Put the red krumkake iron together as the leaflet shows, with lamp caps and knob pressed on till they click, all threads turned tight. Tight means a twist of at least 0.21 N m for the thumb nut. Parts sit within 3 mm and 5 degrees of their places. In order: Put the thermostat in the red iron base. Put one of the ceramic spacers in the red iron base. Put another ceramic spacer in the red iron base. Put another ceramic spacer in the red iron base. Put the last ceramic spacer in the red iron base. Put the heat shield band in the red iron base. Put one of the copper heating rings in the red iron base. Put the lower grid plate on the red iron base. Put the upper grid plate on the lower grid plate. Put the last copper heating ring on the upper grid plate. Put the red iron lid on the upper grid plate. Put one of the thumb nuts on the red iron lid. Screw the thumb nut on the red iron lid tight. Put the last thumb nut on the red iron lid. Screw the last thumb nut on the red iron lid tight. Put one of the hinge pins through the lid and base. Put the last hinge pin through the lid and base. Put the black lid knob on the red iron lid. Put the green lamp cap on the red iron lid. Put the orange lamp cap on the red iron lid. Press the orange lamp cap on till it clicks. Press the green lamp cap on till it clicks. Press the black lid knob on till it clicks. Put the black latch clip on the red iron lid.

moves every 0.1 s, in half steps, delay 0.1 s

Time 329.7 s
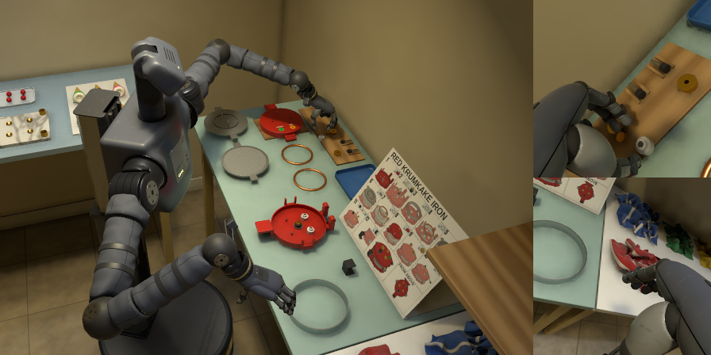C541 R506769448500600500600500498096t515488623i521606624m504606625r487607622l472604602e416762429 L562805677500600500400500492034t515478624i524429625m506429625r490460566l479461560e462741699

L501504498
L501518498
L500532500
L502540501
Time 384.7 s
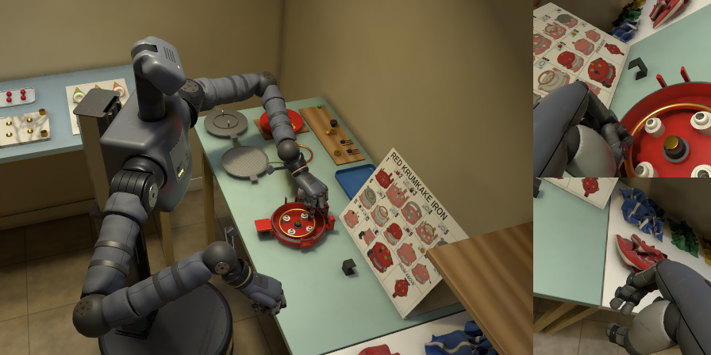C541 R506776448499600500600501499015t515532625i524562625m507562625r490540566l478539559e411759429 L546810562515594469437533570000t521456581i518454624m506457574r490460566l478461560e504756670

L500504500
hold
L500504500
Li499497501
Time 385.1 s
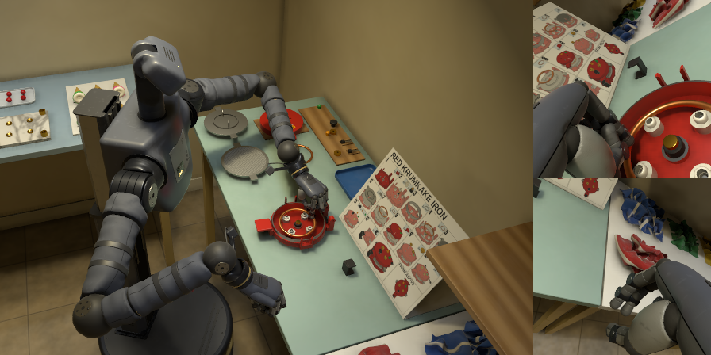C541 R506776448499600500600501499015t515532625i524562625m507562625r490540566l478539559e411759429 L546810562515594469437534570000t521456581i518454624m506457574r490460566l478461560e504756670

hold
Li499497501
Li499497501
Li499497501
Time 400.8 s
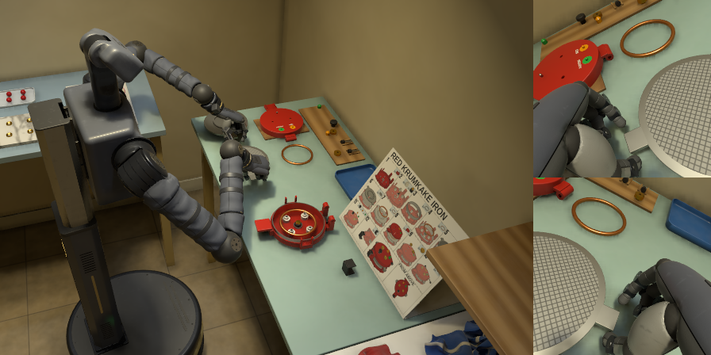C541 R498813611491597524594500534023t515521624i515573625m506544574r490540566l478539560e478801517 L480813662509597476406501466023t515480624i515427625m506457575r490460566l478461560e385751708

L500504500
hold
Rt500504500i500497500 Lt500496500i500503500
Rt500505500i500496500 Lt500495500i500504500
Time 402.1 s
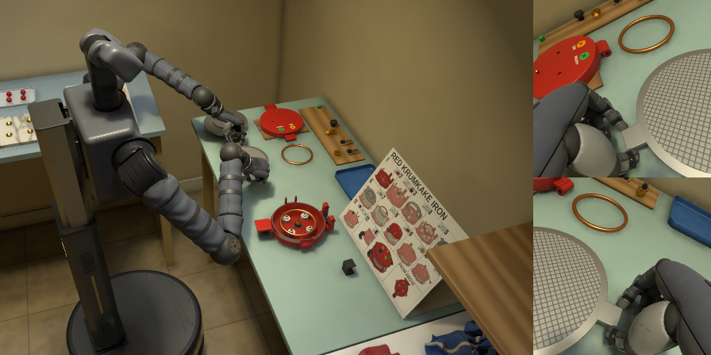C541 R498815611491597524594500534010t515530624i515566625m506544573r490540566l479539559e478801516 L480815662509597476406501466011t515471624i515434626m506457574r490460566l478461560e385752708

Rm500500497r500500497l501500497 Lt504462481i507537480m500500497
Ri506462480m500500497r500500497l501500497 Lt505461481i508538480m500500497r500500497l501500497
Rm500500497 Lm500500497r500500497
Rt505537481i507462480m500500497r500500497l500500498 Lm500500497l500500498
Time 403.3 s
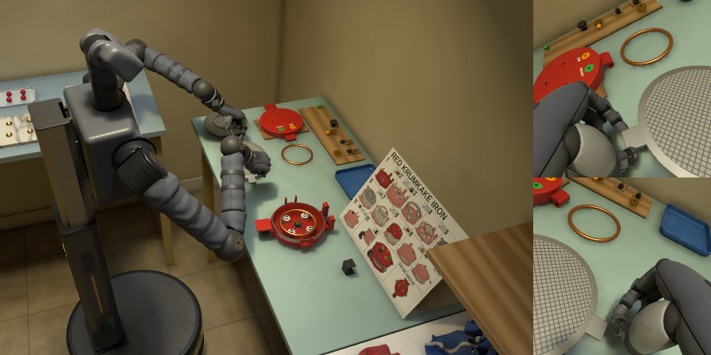C541 R500805608491597525594500534000t516544620i517552621m507544564r490541557l479541552e481799517 L481806660509597476406500466008t515469624i515436625m507456564r490459557l479460552e386749708

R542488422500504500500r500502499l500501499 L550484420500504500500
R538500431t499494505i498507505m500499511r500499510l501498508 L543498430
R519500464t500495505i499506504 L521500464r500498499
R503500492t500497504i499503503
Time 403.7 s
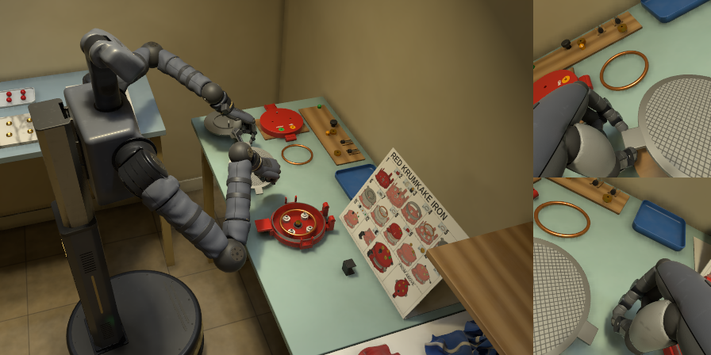C541 R507802594492596525595500532000t515541623i516556625m507543571r490540564l479539557e481794503 L491802645508597476405500468009t514469624i515436625m507455563r490458556l478459551e402749703

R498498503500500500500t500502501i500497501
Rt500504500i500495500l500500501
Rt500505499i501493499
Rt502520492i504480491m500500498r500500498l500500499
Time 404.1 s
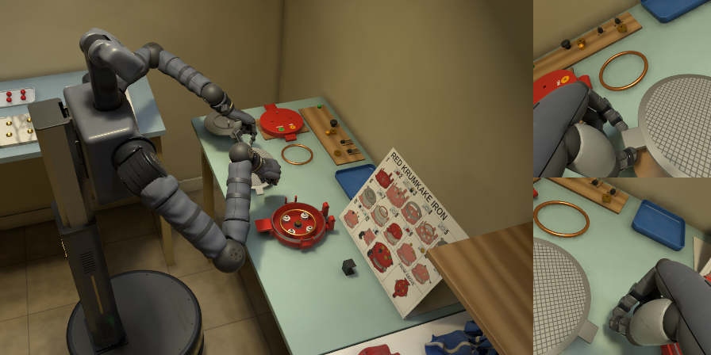C541 R507802594492596525595500532000t515542625i516554626m507544574r490541566l479539560e481794503 L490802646509597476405501468009t514469624i515436625m507455563r490457556l478459551e401749703

Rt504532484i506469483m500500497r500500497l501500497
Rt503524490i505477489m500500497
Rt503518492i504483492r500500498 L498500503
Rt503505496i502495497m500499500r501500500l501500500 L494504508
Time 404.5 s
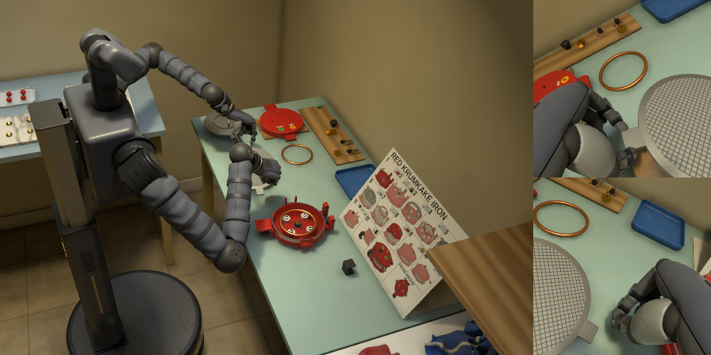C541 R507802594492596525595500532000t513544624i517552625m507544571r490540564l479539557e481794503 L490802646509597476405501468009t514469624i515436625m507455563r490457556l478459551e401749703

Rt502485499i500513500m500500502r500500502l500500502 L489506515
Rt501475500i499522501m500500503 L487508518
Rt500476501i499522501r500500502 L488506521
Ri499514501r500500501l500500501 L489506519
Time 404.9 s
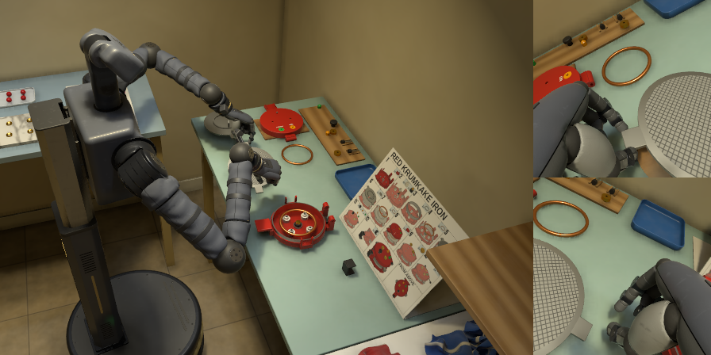C541 R507802594492596525595500532019t515523624i516571626m507543573r490540565l479539559e481794503 L488804650509597476405501468009t514470624i515436625m507455563r490457556l478459551e397750705

Rt500495500i499504500 L487506518
L488508516
Rt500501500 L488510516
Ri500499499 L491512513
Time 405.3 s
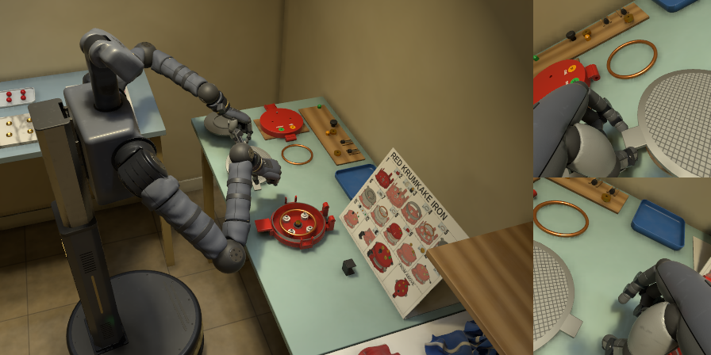C541 R507802594492596525595500532026t515518624i515575626m507544574r490540566l479539559e481794503 L486806653509597476405501468009t515470624i515436625m507455563r490457556l478459551e394750706

L493514510
L497514508
Ri500499500 L498516506
Rt500501500 L496516505
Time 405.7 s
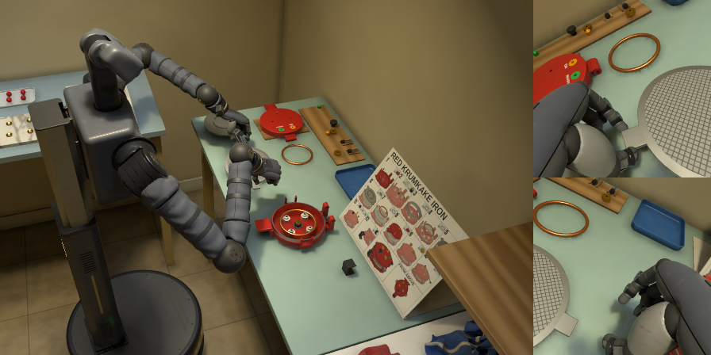C541 R507802594492596525595500532025t515519624i515574625m507544574r490540566l479539559e481794503 L485809655509597476405501468009t515470624i515436625m507455563r490457556l478459551e392752706

L496516505
L496514505
R499500502 L499512504
R493502510 L499510504
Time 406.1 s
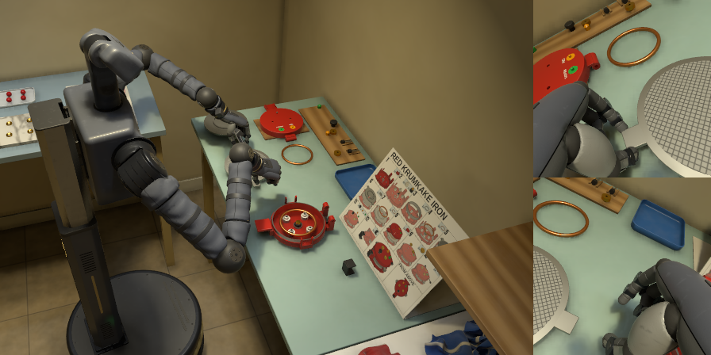C541 R507802594492596525595500532024t515520624i515574625m507544574r490540566l479539559e481794503 L484813656509597476405501468009t515470624i515436625m507455563r490457556l478459551e391753706

R489506519 L499508502
R486508522
R488506523 L499504502t504473490i505526490
R488506523500502500500 Lt501493498i501507498
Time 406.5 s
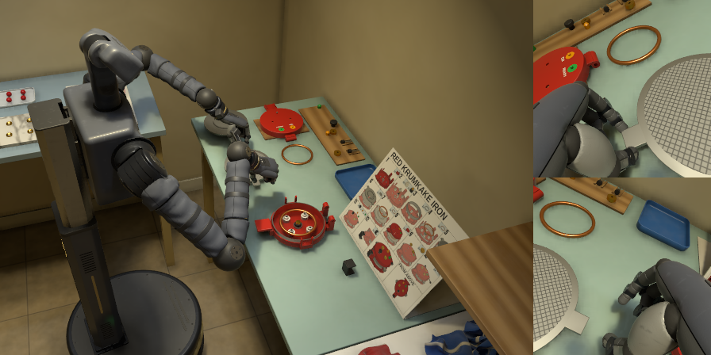C541 R505803598492596525595500532024t515520624i515574625m507544574r490540566l479539559e481795506 L484814656509597476405501468009t515470624i515436625m507455563r490457556l478459551e391754706

R488508523 Lt499501500i499499500
R486508522 Lt497503500i494498500
R488506521 Lt498503500i498497500
R488506521 Lt499507500i498496500m500500501r500501501l500500501
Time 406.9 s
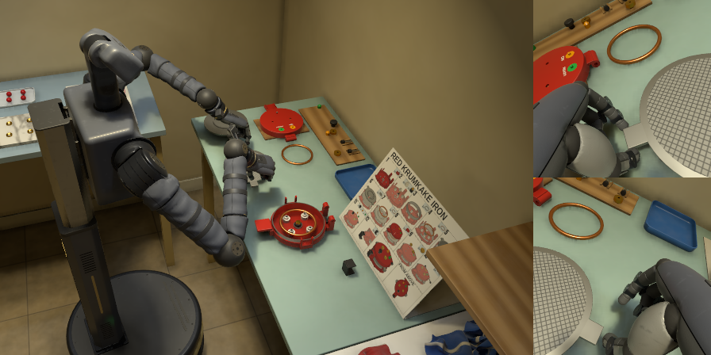C541 R502805603492596525595500531024t515520624i515574625m507544574r490540566l479539559e481797512 L484814656509597476405501468013t516472624i516432626m507455563r490457556l478459551e391754706

R490504517498500499500 Lt499508500i498492499m500501505r500502504l500500503
R493502510 Li499494500m500500506l500501503
Lt500503500i500498500m500500506r500501507l501502506
Lm500500506r500501505l500501503
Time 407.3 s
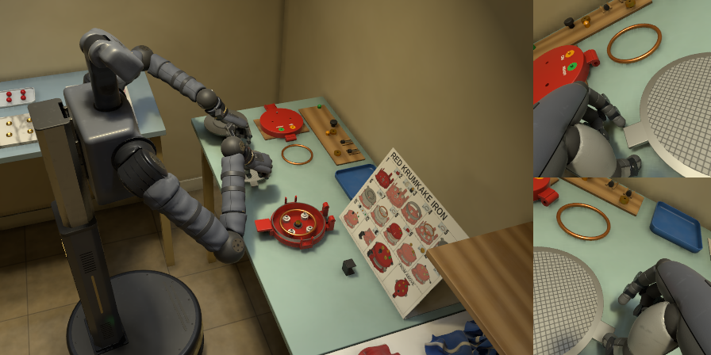C541 R500806606492597524595500531024t515520624i515574625m507544574r490540566l479539559e481798515 L484814656509597476405500468024t515480624i515425625m507456568r490459559l478459554e391754706

R501500498 Lm500501505r500501504l500500503
Lr500500502l500500502
Lr500500502
hold
Ll501500501
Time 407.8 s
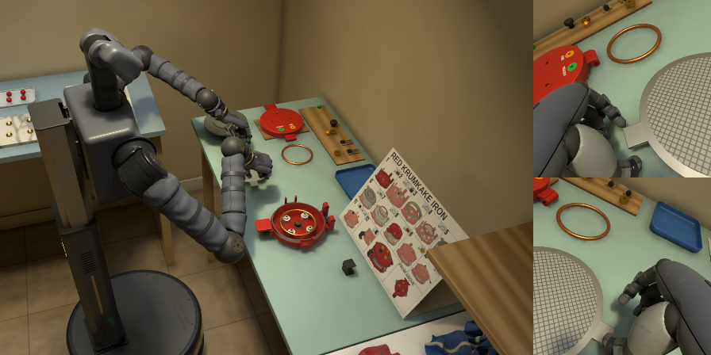C541 R501806606492597524595500531024t515520624i515574625m507544574r490540566l479539559e481798515 L484814656509597476405501468023t515480624i515426625m507457574r490460565l478460559e391754706

R498504499500502500500
R496516495502504501500 L501500498500504500500l500501501
R491528491502506501500 L501500498500506500500
R490536490500508500500 L501500498500506500500
R491538491500506500500 L501502498500506500500
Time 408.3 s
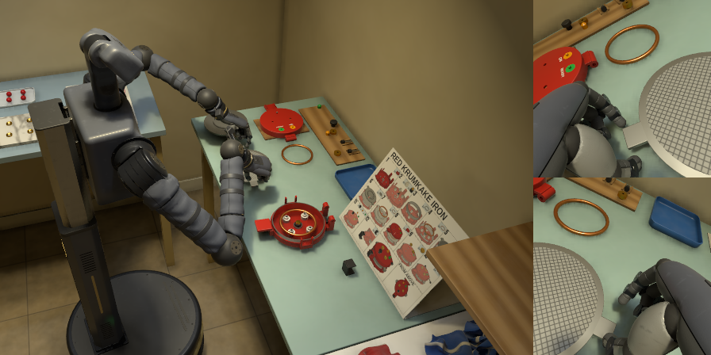C541 R500810605493596525596500528024t515520624i515574625m507544574r490540566l479539559e477800513 L484814656508597475404501471023t515480624i515426625m507457574r490460566l478461560e391754706

R495534496 L504502498
R498526499 L504502498500504500500
hold
R500504500
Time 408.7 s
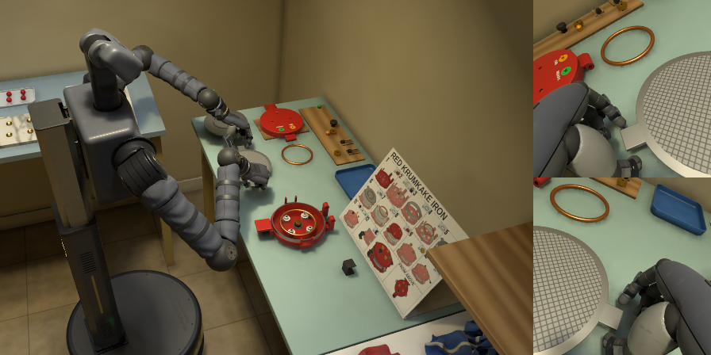C541 R499816604493596525597500526024t515520624i515574625m507544574r490540566l479539559e475802511 L485815656507597475404501474023t515480624i515426625m507457574r490460566l478461560e391754706

Ri500498500 Lt500499500i500502500
Rt500504501i500495500 Lt500495500i500505500
Li500505500
Rt500504500i500495500 Lt500496500i500505500
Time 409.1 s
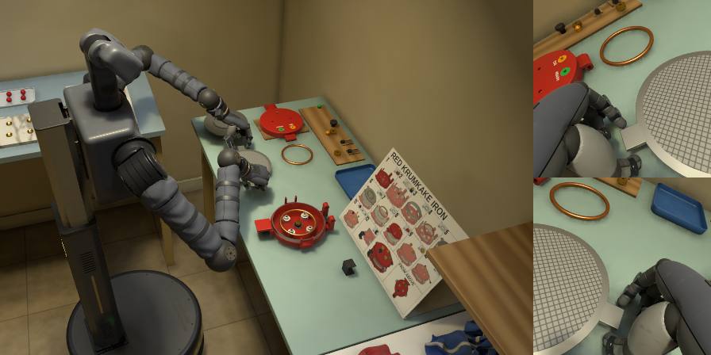C541 R499816604493596525597500526019t515523625i515570625m507544574r490540566l479539559e475802510 L485815656507597475403501474018t515476624i515430625m507457574r490460566l478461560e391754706

Rt500505500i500495500 Lt500496500i500505500
Rt500505500i500495500 Li500505500
Ri500495500 Lt500496500i500505500
Ri500499500 Lt500496500i500501500
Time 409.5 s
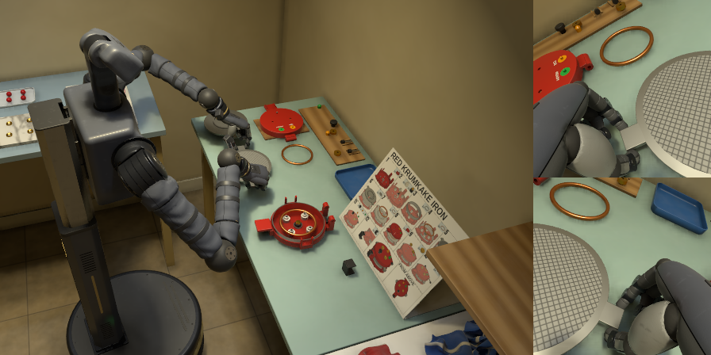C541 R499816604493596525597500526013t515527625i515565626m507544574r490540566l479539559e475802510 L485815656507597475403501474012t515473624i515435626m507457574r490460566l478461560e391754706

Rt501512497i502488497r500500499 Lt501490498i502511497l501500499
Rt502527490i504474489m500500497r500500497l500501498 Lt502475491i504526489m500500498r500500498l501499498
Rt504539481i507462480l501500497 Lt504463483i507538480m500500497r500500497l501499497
Rt505539481i508462479m500500497r500500497l501500497 Lt505462481i508538479m500500497
Rt505540481i508461479m500500497r500500497l501500498 Lt505461481i508539479m500500497r500500497l501500497
Rt505539481m500500497r500500497l500500498 Lm500500497r500500497
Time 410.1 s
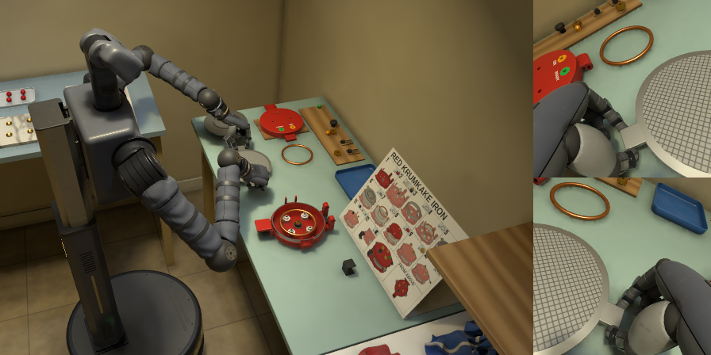C541 R499817604493596525597500526009t515530624i515564625m507544571r490540563l479539557e475802510 L485815656507597475403500474009t515470624i515436625m507457571r490460563l479460557e391754706

Rm500500497r500500497l500500498 Lt504463482m500500497l500500498
Rm500500497r500500497l500500498 Lm500500497r500500497l500500498
L501496498500500500500t503473486i505525486m500500497l500500498
Rm500500497r500501497l500501498 Lt504477489i504522488m500500497r500499497l500499498
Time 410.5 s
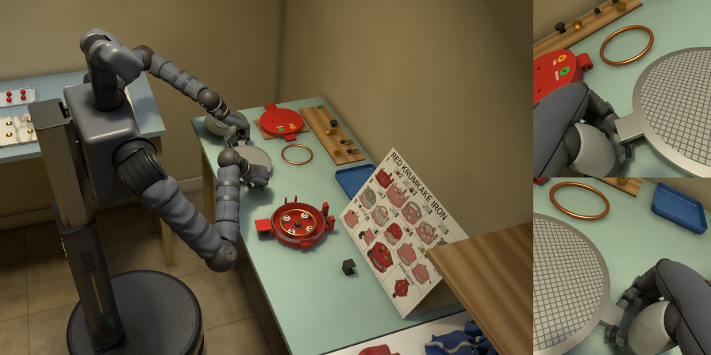C541 R499817604493596525597500526009t515530624i515564625m507544567r490540560l479539554e475802510 L485815656507597475403500474000t514458620i518450621m507457568r491460560l479460554e391754706

R498496499 Lt504484494i503515493m500500497l500499498
Lt504490497i502510496m500500497r499499497l500499498
R500496500m500501498r499501499l500501499 L498498499i502510497m500499498r499499498
Ll500499499e502492501
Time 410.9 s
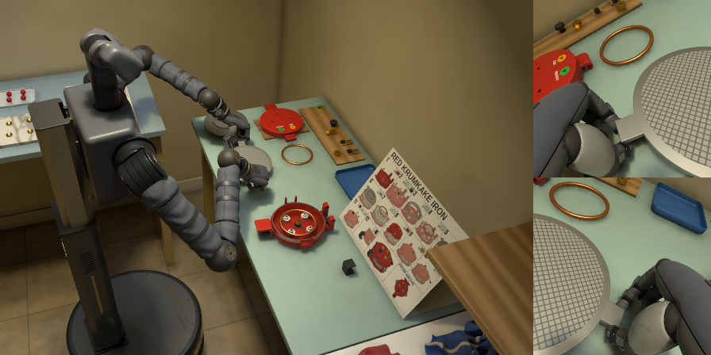C541 R499817604493596525597500526009t515530624i515564625m507544564r490541557l479540552e475802510 L485815656507597475403500474000t514459621i518450622m507457564r490459556l479459551e391754706

Lt503486495i501514494m500498499r500498500
Rr500502499l500501499 Lt502490496i501510495m500499500r500499500
Lt500498499i499502499m500501500r500501500
R497498500500500500500 Lt500501500i499498500r500501500l500501500
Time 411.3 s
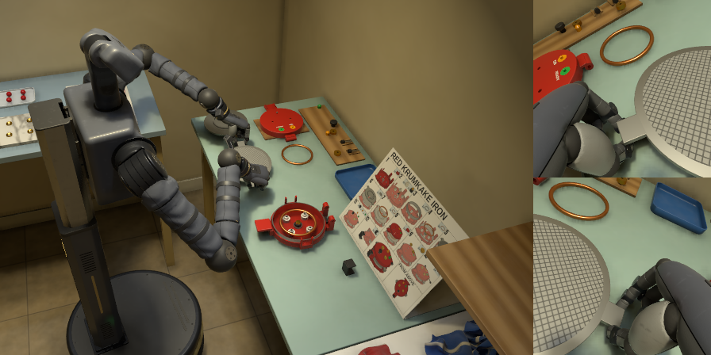C541 R499816604493596525597500526009t514530624i515564625m507545563r490542556l478541551e475802510 L485815656507597475403500474000t515459622i521451623m507455562r490458556l478458551e391753706

Lt500502500i499497500
Lt501503500i500496500
Lt501506500i499493500m500500501r500500501l501500501
Lt502514502i498483502m500500506r500500504
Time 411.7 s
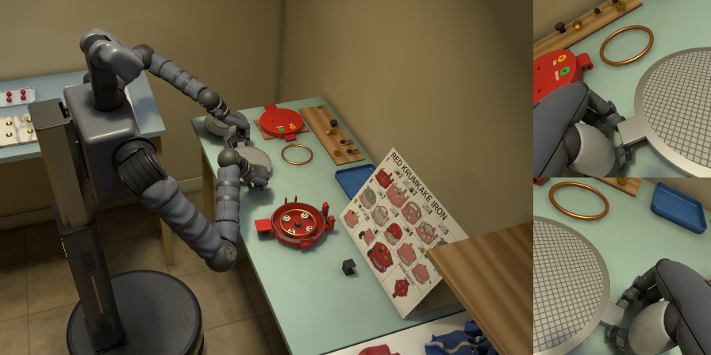C541 R499816604493596525597500526009t514530624i515564625m507545563r490543556l478542551e475802510 L485815656507597475403500474000t513464622i519446623m507456563r490459556l478459551e392753706

Lt503516502i497480502m500501507r500501503l501501505
R500498500 Lt502515502i495482501m500501507r500501506l500501504
Lt501507501i497492500m499500506l501502504
Lt500499500i499501500l500501504
